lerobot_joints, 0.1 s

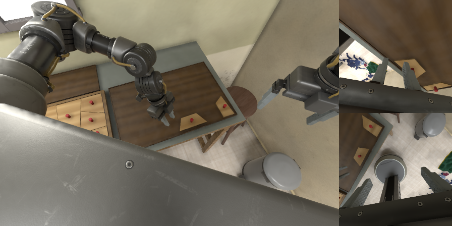R joints 132 32 -115 139 -62 22 -160, 370 -210 326, 0 0 -100, -8 -100 0, 110. L joints 79 31 -106 121 -55 -12 68, 372 101 77, -10 -35 -93, 96 -27 0, 33. Torso joints 791. Base. Camera 111 19 667, 44 14 -89, 30 -96 0
{"right_j1.pos": 132.4, "right_j2.pos": 31.8, "right_j3.pos": -115.0, "right_j4.pos": 139.3, "right_j5.pos": -62.2, "right_j6.pos": 22.3, "right_j7.pos": -160.2, "right_grip.pos": 100, "left_j1.pos": 79.0, "left_j2.pos": 30.7, "left_j3.pos": -106.2, "left_j4.pos": 121.2, "left_j5.pos": -54.8, "left_j6.pos": -12.3, "left_j7.pos": 68.3, "left_grip.pos": 30, "t1.pos": 791.3, "forward.pos": 0.0, "left.pos": 0.0, "turn_left.pos": 0.0}

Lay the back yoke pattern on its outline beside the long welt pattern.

{"right_j1.pos": 132.4, "right_j2.pos": 31.8, "right_j3.pos": -115.0, "right_j4.pos": 139.3, "right_j5.pos": -62.2, "right_j6.pos": 22.4, "right_j7.pos": -160.3, "right_grip.pos": 100, "left_j1.pos": 78.2, "left_j2.pos": 24.2, "left_j3.pos": -104.0, "left_j4.pos": 114.3, "left_j5.pos": -54.6, "left_j6.pos": -11.5, "left_j7.pos": 71.9, "left_grip.pos": 30, "t1.pos": 791.4, "forward.pos": -0.2, "left.pos": 0.0, "turn_left.pos": 0.0}
